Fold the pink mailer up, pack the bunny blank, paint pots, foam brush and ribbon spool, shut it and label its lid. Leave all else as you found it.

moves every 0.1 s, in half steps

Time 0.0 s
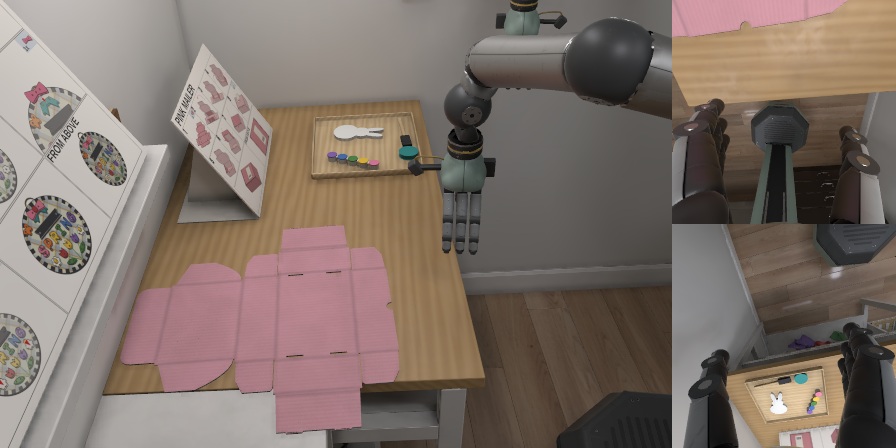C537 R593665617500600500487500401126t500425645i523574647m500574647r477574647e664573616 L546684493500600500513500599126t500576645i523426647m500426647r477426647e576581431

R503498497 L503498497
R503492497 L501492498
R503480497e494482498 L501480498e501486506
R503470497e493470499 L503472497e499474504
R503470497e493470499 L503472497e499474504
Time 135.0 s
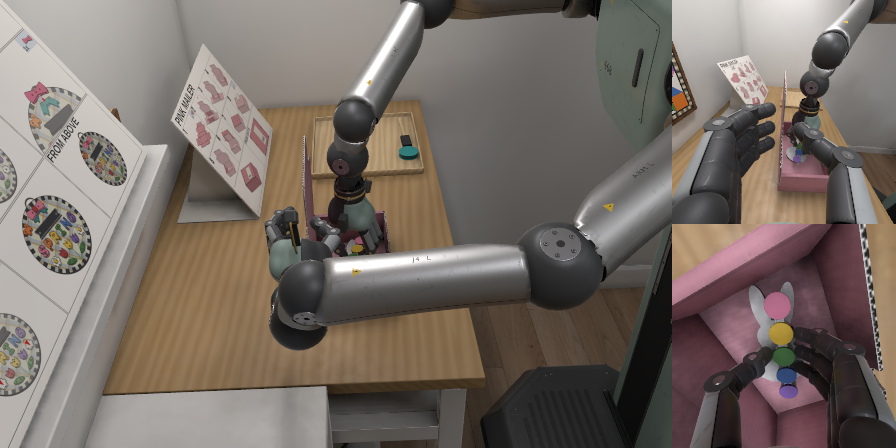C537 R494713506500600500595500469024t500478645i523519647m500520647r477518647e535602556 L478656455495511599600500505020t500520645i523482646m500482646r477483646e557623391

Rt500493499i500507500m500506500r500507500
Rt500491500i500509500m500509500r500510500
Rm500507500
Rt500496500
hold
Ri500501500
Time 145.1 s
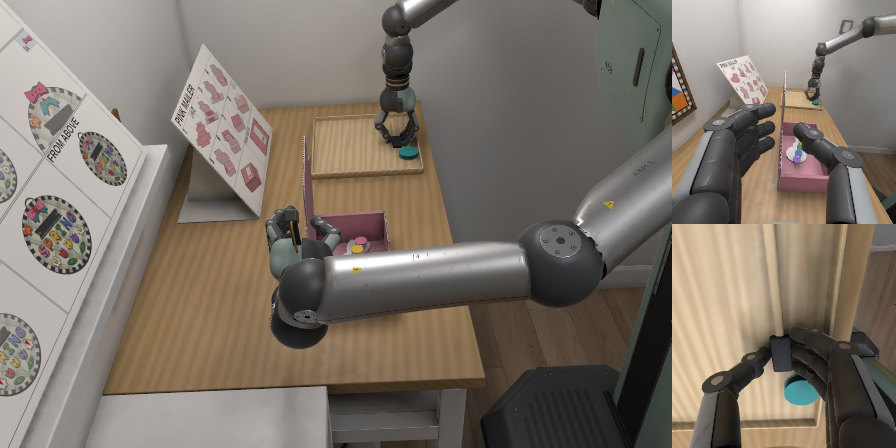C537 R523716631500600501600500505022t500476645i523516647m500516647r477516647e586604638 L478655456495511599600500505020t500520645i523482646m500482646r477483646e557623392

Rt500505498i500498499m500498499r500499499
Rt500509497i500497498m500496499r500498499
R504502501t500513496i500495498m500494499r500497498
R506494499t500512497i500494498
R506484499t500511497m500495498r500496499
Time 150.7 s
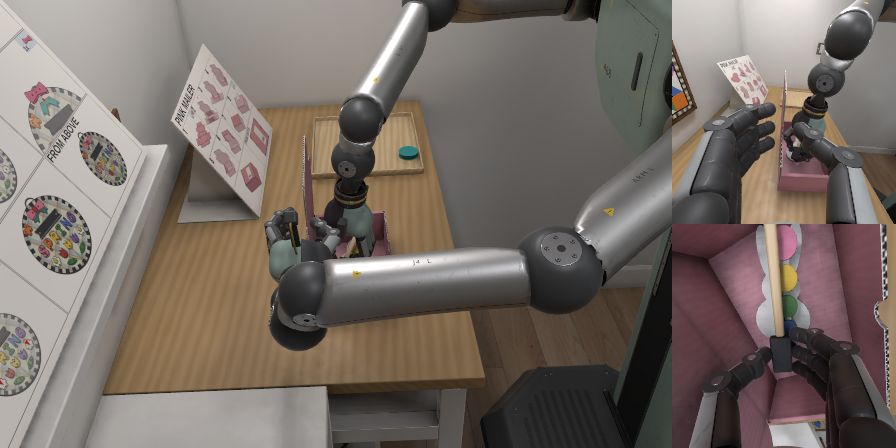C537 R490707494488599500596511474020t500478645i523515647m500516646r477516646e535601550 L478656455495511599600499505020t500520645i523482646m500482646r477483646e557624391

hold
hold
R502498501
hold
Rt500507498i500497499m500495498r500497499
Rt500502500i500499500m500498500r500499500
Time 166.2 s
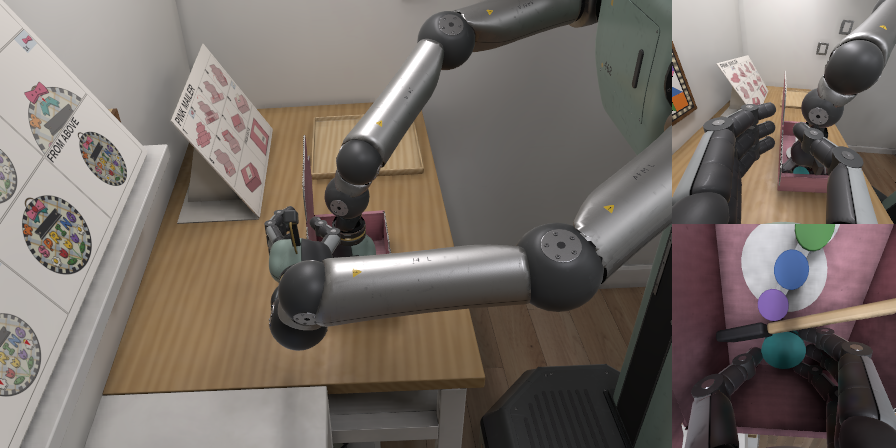C537 R494717480500600501597500523048t500466645i523525647m500532646r477517646e541611529 L478655455495511599600500505020t500520645i523482646m500482646r477483646e557623391

R503498503t500497500i500504500m500504500r500504500
Rt500493500i500510500m500508500r500510500
Rt500492500i500514500m500509500r500514500
Rt500495500i500514499m500505500r500515500
Rt500499500i500511499r500511500
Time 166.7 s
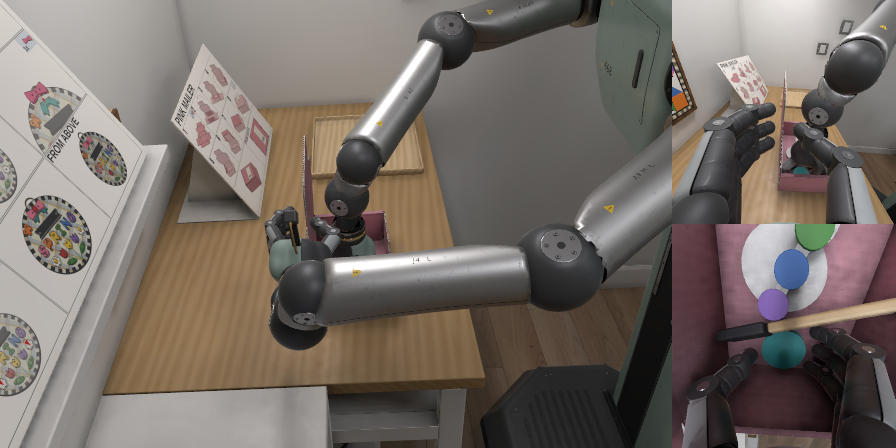C537 R494717480500600501597500523063t500460645i523539646m500540646r477532646e541611528 L478655455495511599600500505020t500520645i523482646m500482646r477483646e557623391

Rt500501500i500503500m500499500r500507500
Rt500502500i500497500m500498500r500505500
Ri500495501r500502501
hold
hold
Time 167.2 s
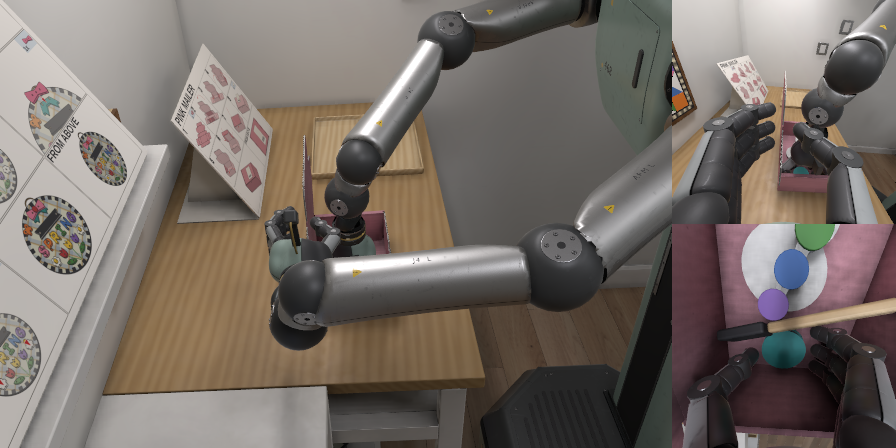C537 R494716480500600500597500523060t500461645i523538647m500539646r477537647e541611529 L478655455495511599600500505020t500520645i523482646m500482646r477483646e557623391

R503494503m500498500
R503472503
R502448504
R502436504
R505434504
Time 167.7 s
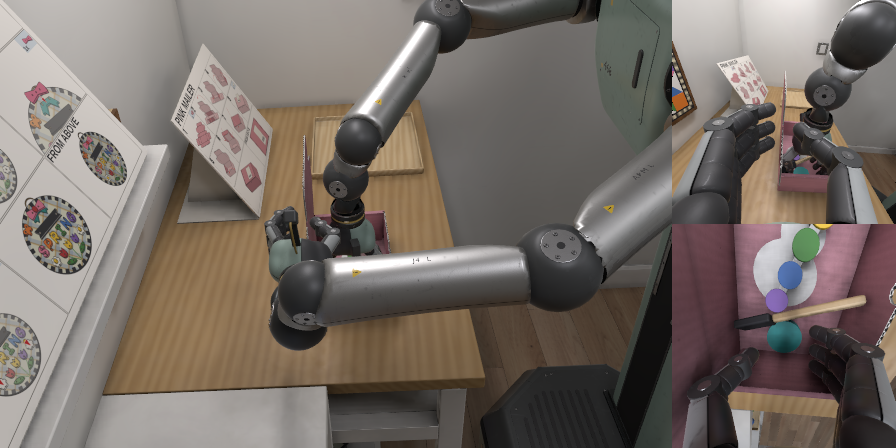C537 R494705480499600500597500523058t500461645i523537647m500537646r477537647e539604532 L478655455495511599600500505020t500520645i523482646m500482646r477483646e557623391

R504436501
R502442504
R503464503
R503486503
hold
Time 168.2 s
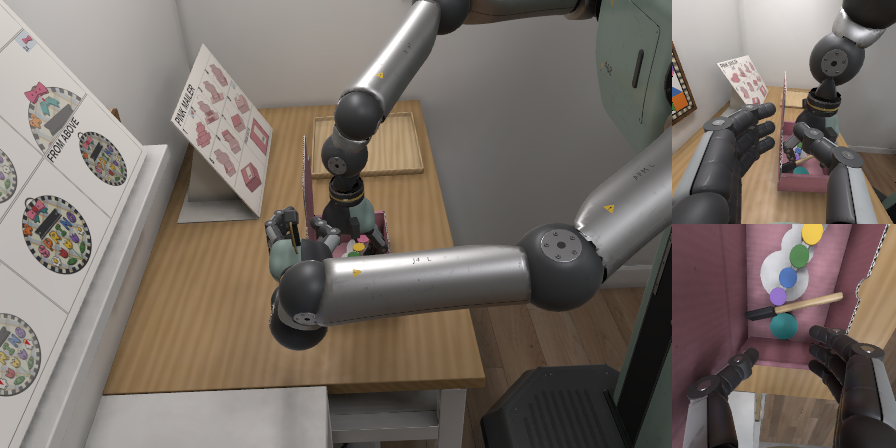C537 R494696480500600500597500523058t500461645i523537647m500537646r477537647e539597534 L478656455495511599600500505020t500520645i523482646m500482646r477483646e557623391

hold
hold
hold
R505498504
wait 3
R507472539494502498500t500503500i500496500m500497500r500496500
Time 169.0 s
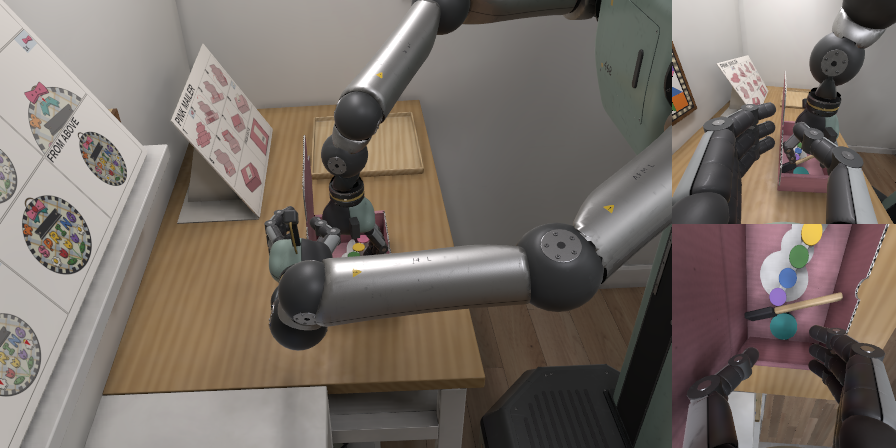C537 R494696480500600500597500524058t500461645i523537647m500537646r477537647e539597534 L478656455495511599600500505020t500520645i523482646m500482646r477483646e557623391

R510446576488506498500t500507500i500493500m500493500r500493500
R506438593483508499500t500510500i500490500m500490500r500490500
R506444593481508498500t500512500i500489500m500488500r500488500
R501450594480506496500t500512500i500488500m500488500r500488500e511478625
R498458594477506494500t500503500i500499500m500499500r500498500e520488623
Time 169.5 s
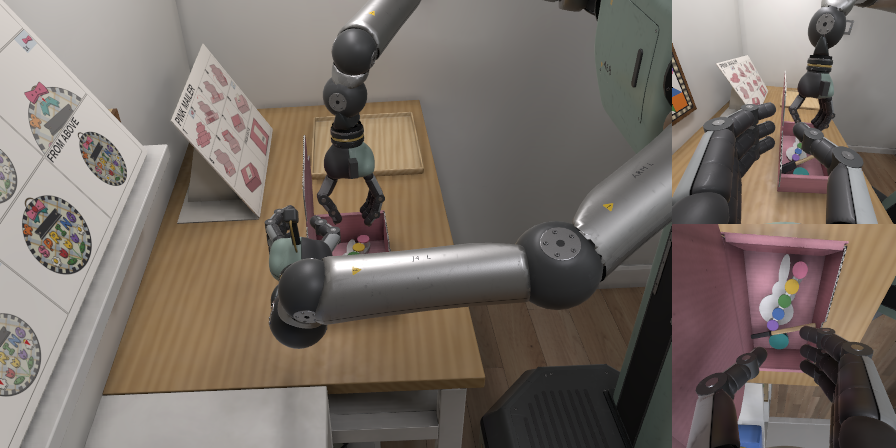C537 R495681503501599485598502517034t500473645i523525647m500525647r477524647e537587571 L478655456495511599600500505020t500520645i523482646m500482646r477483646e557623391

R492462597474506494500t500505499i500497499m500498500r500497499e530496624
R491466602473508496500t500502500i500498500m500499500r500497500
R489466602474508497500t500505500i500494500m500495500r500495500
R486468595475506495500t500505500m500495500r500496500
R478472583475506495500t500502500i500499500m500499500r500498500
